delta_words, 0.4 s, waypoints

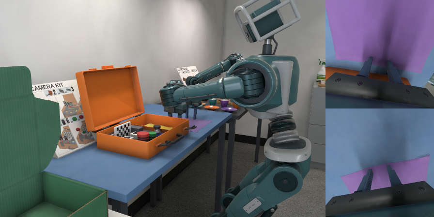R 172 403 1636, 0 100 1, 86 0 -51, 40. L 68 403 1439, 0 100 0, 86 0 -50, 40. Base. Camera 417, 0 21 98, 100 -1 0

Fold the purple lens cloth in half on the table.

R down 3 tipnear 1 close 4 L down 3 tipaway 0 close 4 B500500500
